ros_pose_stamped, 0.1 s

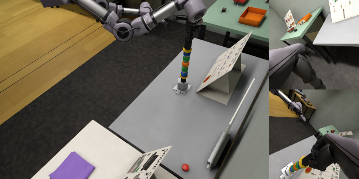R 608 -343 1111, 0 1 -100, 45 89 1, 27, tips 14 24 124, 22 66 126, 5 67 126, -11 40 64, -27 37 58. L 612 171 848, 0 0 -100, -100 0 0, 96, tips 15 12 123, 26 -105 124, 5 -106 125, -16 -106 122, -40 -102 103. Base. Camera 194 -1187 1705, 8 68 -73, 97 -21 -8
right_pose: {position: {x: 0.6085, y: -0.3432, z: 1.1110}, orientation: {x: -0.232, y: -0.973, z: -0.003, w: 0.000}}
right_gripper: {position: 0.0270}
right_thumb: {thumb_x: 0.0141, thumb_y: 0.0245, thumb_z: 0.1244}
right_index: {index_x: 0.0222, index_y: 0.0660, index_z: 0.1255}
right_middle: {middle_x: 0.0050, middle_y: 0.0670, middle_z: 0.1255}
right_ring: {ring_x: -0.0114, ring_y: 0.0401, ring_z: 0.0638}
right_little: {little_x: -0.0270, little_y: 0.0374, little_z: 0.0576}
left_pose: {position: {x: 0.6124, y: 0.1713, z: 0.8477}, orientation: {x: 0.707, y: -0.707, z: 0.000, w: 0.000}}
left_gripper: {position: 0.0960}
left_thumb: {thumb_x: 0.0150, thumb_y: 0.0120, thumb_z: 0.1231}
left_index: {index_x: 0.0259, index_y: -0.1054, index_z: 0.1244}
left_middle: {middle_x: 0.0050, middle_y: -0.1062, middle_z: 0.1253}
left_ring: {ring_x: -0.0161, ring_y: -0.1063, ring_z: 0.1217}
left_little: {little_x: -0.0397, little_y: -0.1020, little_z: 0.1032}
base: {forward: 0.0000, left: 0.0000, turn_left: 0.000}

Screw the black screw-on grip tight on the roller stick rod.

right_pose: {position: {x: 0.6092, y: -0.3431, z: 1.1110}, orientation: {x: -0.347, y: -0.938, z: -0.003, w: 0.000}}
right_gripper: {position: 0.0120}
right_thumb: {thumb_x: 0.0172, thumb_y: 0.0476, thumb_z: 0.1167}
right_index: {index_x: 0.0212, index_y: 0.0529, index_z: 0.1215}
right_middle: {middle_x: 0.0050, middle_y: 0.0540, middle_z: 0.1205}
right_ring: {ring_x: -0.0114, ring_y: 0.0401, ring_z: 0.0609}
right_little: {little_x: -0.0270, little_y: 0.0374, little_z: 0.0561}
left_pose: {position: {x: 0.6124, y: 0.1712, z: 0.8478}, orientation: {x: 0.707, y: -0.707, z: 0.000, w: 0.000}}
